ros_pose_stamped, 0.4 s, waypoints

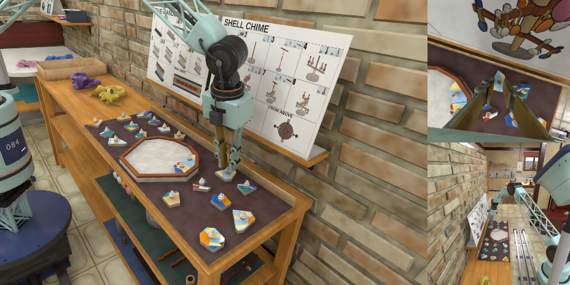R 993 -154 63, 9 13 -99, 81 -58 0, 28. Base. Camera 975 -872 522, -4 88 -48, 99 8 7
pose: {position: {x: 0.9932, y: -0.1537, z: 0.0626}, orientation: {x: -0.887, y: -0.455, z: -0.071, w: 0.037}}
gripper: {position: 0.0275}
base: {forward: 0.0000, left: 0.0000, turn_left: 0.000}

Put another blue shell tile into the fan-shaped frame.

pose: {position: {x: 0.9931, y: -0.1535, z: 0.0464}, orientation: {x: -0.887, y: -0.454, z: -0.071, w: 0.036}}
gripper: {position: 0.0285}
base: {forward: -0.0001, left: 0.0000, turn_left: 0.000}
